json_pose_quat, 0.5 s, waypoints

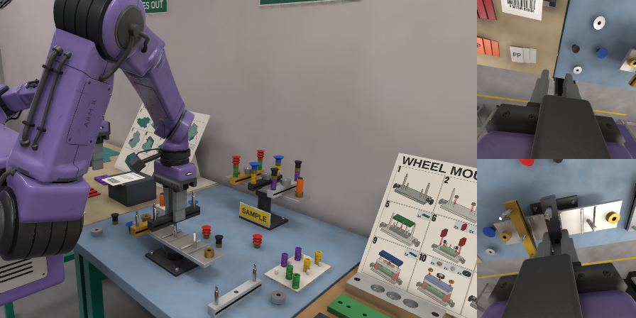R 391 -127 119, 0 0 -100, 3 -100 0, 19. L 352 193 171, 0 0 -100, 3 -100 0, 28. Base. Camera -80 -779 477, 69 67 -27, 70 -71 4
{"right": {"position": [0.391, -0.127, 0.119], "rotation": [0.002, 1.000, 0.016, 0.000], "gripper": 0.019}, "left": {"position": [0.352, 0.193, 0.171], "rotation": [0.000, -1.000, -0.015, 0.000], "gripper": 0.028}, "base": [0.000, 0.000, 0.000]}

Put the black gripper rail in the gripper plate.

{"right": {"position": [0.391, -0.127, 0.111], "gripper": 0.000}}
